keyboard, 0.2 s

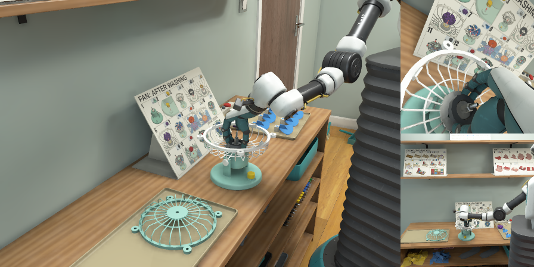R 102 500 1046, 0 100 1, -66 0 75, 44, tips 15 15 124, 24 75 125, 6 75 125, -10 42 56, -22 42 51. Base. Camera 627, -1 41 91, 100 2 0

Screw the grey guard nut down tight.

> e11 x15
